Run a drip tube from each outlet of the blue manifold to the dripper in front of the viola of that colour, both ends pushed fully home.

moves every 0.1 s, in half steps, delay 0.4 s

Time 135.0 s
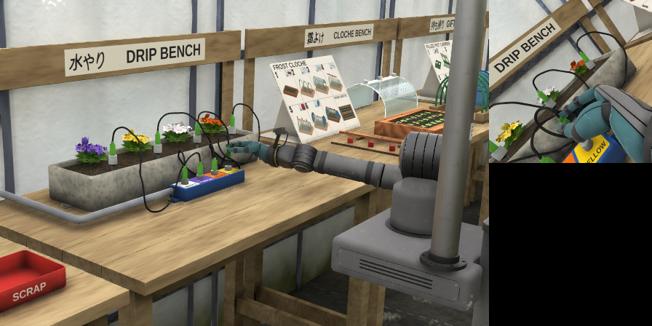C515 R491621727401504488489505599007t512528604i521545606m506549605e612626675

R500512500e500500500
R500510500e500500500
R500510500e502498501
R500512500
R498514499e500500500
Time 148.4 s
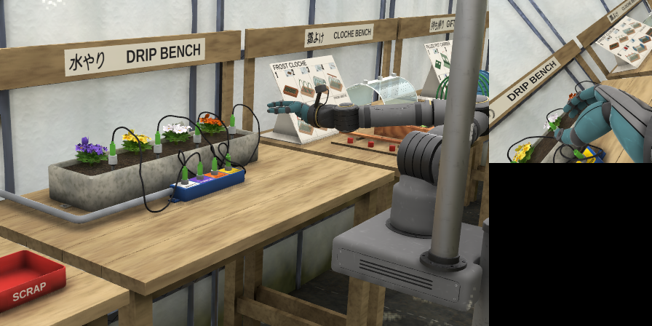C515 R518590717400508502502503600029t512519605i520560605m505560605e639581667

done
